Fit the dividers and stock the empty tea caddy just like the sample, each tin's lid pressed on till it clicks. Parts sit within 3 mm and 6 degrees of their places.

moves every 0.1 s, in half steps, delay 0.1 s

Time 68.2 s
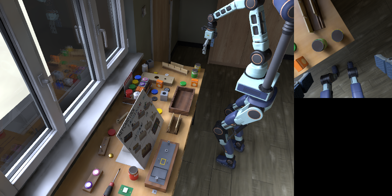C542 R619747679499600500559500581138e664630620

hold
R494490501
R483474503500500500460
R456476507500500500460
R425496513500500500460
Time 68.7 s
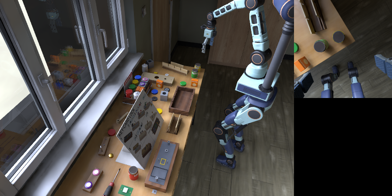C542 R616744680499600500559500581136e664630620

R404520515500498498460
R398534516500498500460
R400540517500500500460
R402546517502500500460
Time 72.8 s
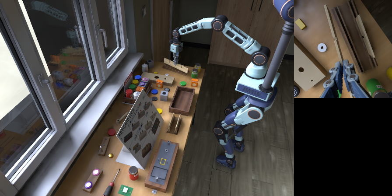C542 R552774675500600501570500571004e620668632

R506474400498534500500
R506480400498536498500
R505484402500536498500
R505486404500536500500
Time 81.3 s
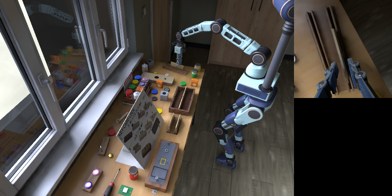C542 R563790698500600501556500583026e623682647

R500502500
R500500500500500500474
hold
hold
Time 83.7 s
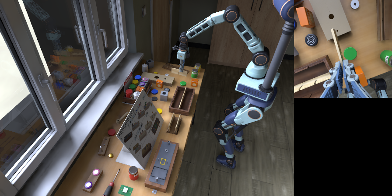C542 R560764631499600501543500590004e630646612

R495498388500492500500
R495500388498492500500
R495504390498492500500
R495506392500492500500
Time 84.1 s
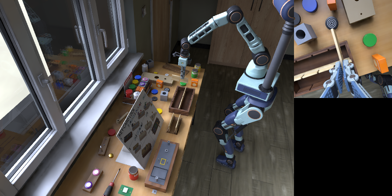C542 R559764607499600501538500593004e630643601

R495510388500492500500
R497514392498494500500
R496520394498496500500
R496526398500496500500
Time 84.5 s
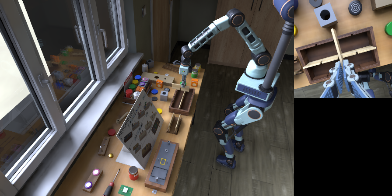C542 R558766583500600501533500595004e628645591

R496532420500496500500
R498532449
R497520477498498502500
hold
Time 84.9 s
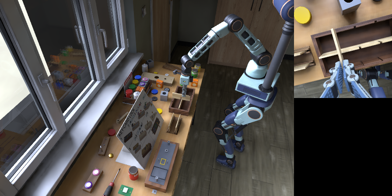C542 R557773565500600501530499595004e624649583

hold
hold
R502512502500504500500
R503526505500506500500
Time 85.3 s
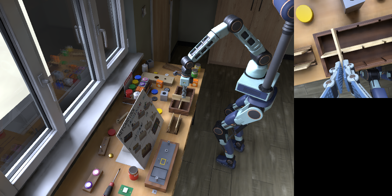C542 R557773564500600500530500596004e623649583

R502530502
R500524500
R500518500
R500512500
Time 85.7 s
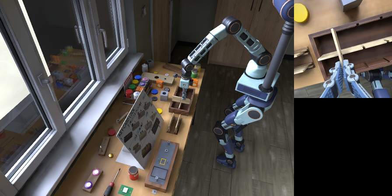C542 R558779565500600500532500595004e621652582

R500506498
R498502498
hold
R498500502
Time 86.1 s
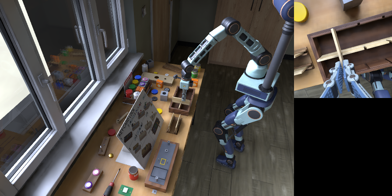C542 R558781564500600500532500595004e620653582

R499500504
R501502506
R503502505
R504502501
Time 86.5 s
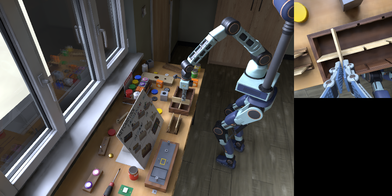C542 R558781565499600500532500595004e620653582

R504502499
R503504496502500498500
R500510498
R498516502
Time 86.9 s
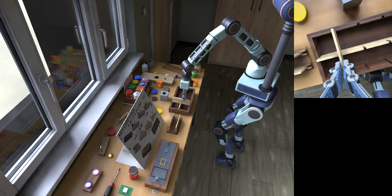C542 R558781565500600500532500595004e620653582

R496512499
R496506499
R498502502
R499500504
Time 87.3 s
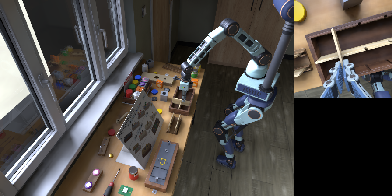C542 R557784565500600501532499595004e619655582

R501500504
R504500503
R504500501
R503502496
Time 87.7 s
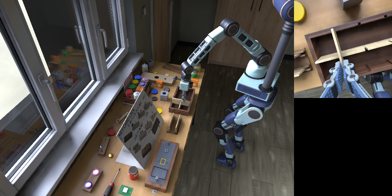C542 R558784565500600500532500595004e619654582

R500510498
R498516502
R498520502
R500522500
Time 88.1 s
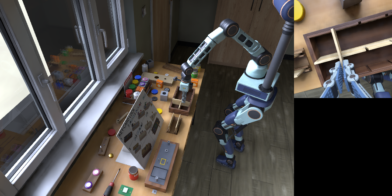C542 R558786565500600501532499595004e618655582

R502520500
R500512500
R500506500
hold
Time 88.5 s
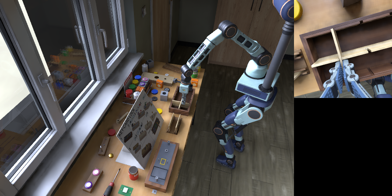C542 R558790565500600500532500595004e617658581

hold
R500502500500500500510
R500502500500500500508
R500502500
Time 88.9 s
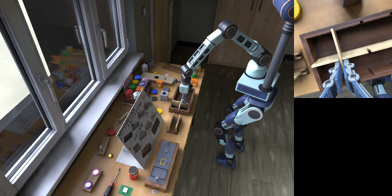C542 R558790565500600500532500595011e617658581

hold
R500488500500498500500
R500468500500494500500
R495454493500484500512
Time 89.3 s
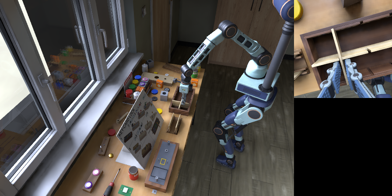C542 R558788565500600500531500595014e617657581

R490452484500472500500
R485460477500466498500
R482470473500464498500
R478478470500462500500
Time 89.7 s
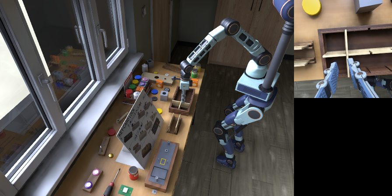C542 R555778561500600500510500600026e620654582

R478484470500462500500
R480486471500464500500
R481488469500464500500
R481492469500464500500
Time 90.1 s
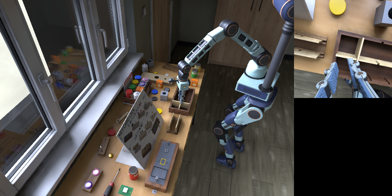C542 R551775555500600501481499598026e618656582

R480494471498462500500
R480494473498464500500
R480496473500464500500
R481496469500464500500
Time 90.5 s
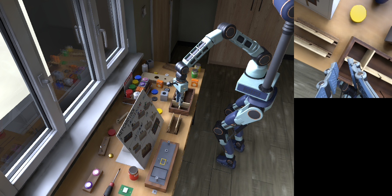C542 R546773548500600500455500589026e615660581

R481498469500462500500
R478498470500462500500
R478498470500464500500
R479500468500464500500
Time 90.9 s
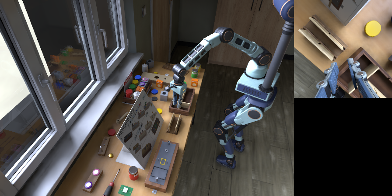C542 R542773541500600501431500572026e612665579

R479502466500464500500
R477504466500464500500
R475506464498464500500
R475516466500466500500
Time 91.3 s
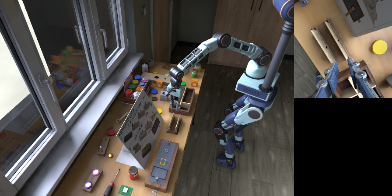C542 R537773534501600501414500551026e608672575

R480530471500468500500
R487528480500476502500
R493514493
hold
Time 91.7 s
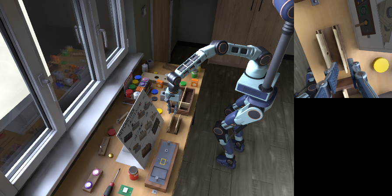C542 R533778529500600501405500532026e605682571

hold
hold
R500524500498500500500
R502548498
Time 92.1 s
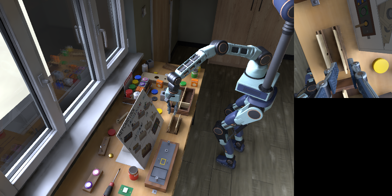C542 R533778528500600501405500532026e605682571

R502556498
R500546500
R500532500
R500518500
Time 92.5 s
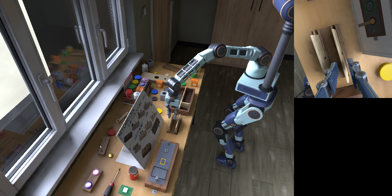C542 R533789528500600500405500532026e603687570

R500508500
hold
hold
R500500500500498500474
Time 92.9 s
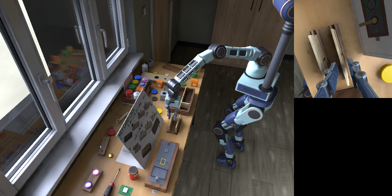C542 R533791528500600500405500532026e603689570

hold
R500500500500500500500
hold
hold
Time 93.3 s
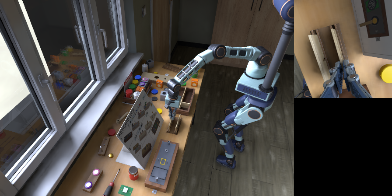C542 R533791528500600500405500531004e603689570

hold
R500496500
R500478500500502500500
R502456502500506500500
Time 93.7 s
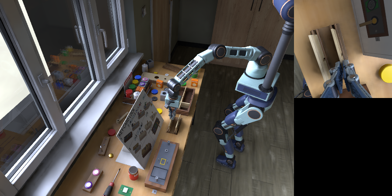C542 R533790528500600500405500532004e603689570

R505438509500518500500
R509430518500530500500
R516438529500536498500
R520452538500538498500
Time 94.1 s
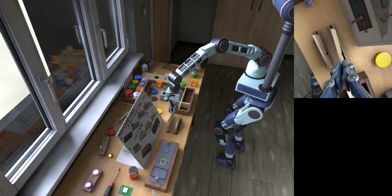C542 R535777531499600500411500547004e606679572

R524466542500538498500
R526474543500538500500
R524480542500538500500
R524484542500538498500
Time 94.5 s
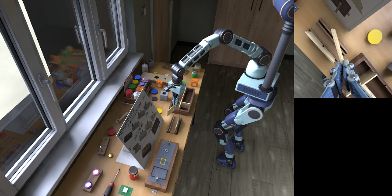C542 R540770540500600500429500570004e611667578

R523488544500538498500
R524490542500536500500
R526494543502536500500
R524494542502536500500
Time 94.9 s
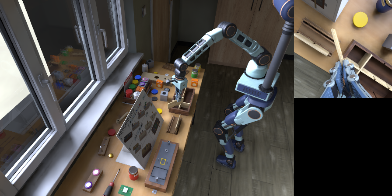C542 R546767550500600500452500588004e616659582

R523496544500536498500
R525496544500538498500
R525498544500538500500
R525500544500536500500
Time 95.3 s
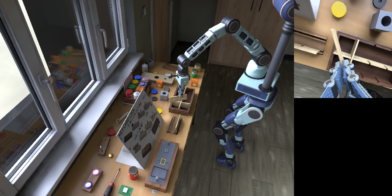C542 R551767559500600500479500598004e621652585

R529502549500536500500
R530504551500538498500
R530506553502538498500
R530514553502536500500
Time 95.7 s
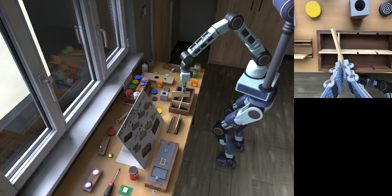C542 R557767570500600500508500600004e625647588

R527524549500532500500
R520530538500524500500
R511520518500512500500
R505508505
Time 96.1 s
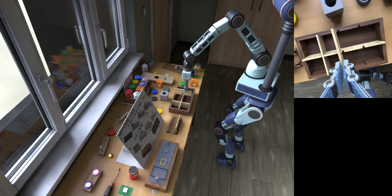C542 R563772580500600500529500596004e627645591

hold
hold
R500516502500504500500
R500532502498506500500
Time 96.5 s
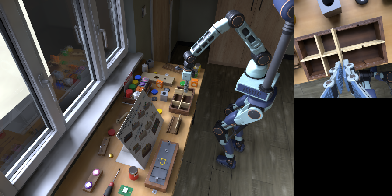C542 R563773580500600500530500595004e627645591

R500534502
R498526500
R500518500
R500512500
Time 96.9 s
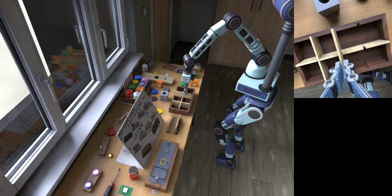C542 R563780580500600499532501595004e624648591

R500506498
R499502496
R496502497
hold
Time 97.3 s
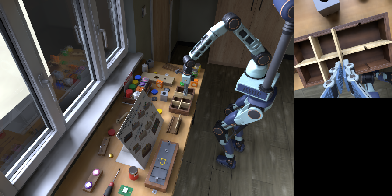C542 R563781580500600499532501595004e623649591

R499502504
R501502506
R503502505
R504502503
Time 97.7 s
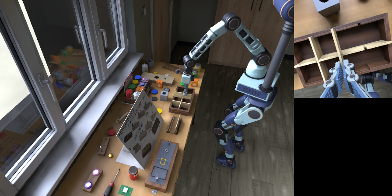C542 R563781580500600499532501595004e623649591

R504502499
R503502496
R498508498
R496514499
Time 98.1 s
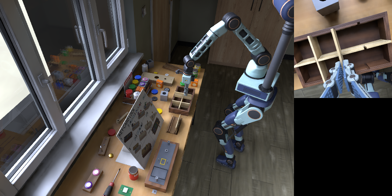C542 R563782580500600499532501595004e623649591

R496512499
R496506499
R498502502
R499500504
